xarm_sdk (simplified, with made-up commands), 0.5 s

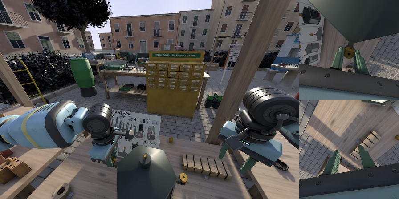R 395 -252 1037, 0 -1 -100, 74 67 0, 46. L 430 162 964, 1 0 -100, -99 13 -1, 24. Base. Camera 196 4 1359, 88 3 -47, 4 -100 0
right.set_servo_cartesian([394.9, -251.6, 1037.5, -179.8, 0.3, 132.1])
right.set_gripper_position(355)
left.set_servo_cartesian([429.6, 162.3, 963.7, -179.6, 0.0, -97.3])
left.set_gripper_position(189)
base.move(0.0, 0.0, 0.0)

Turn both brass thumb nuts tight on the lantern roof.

right.set_servo_cartesian([388.5, -187.9, 1027.2, -179.6, 0.0, 182.8])
left.set_gripper_position(146)
base.move(0.1, 0.0, 0.0)
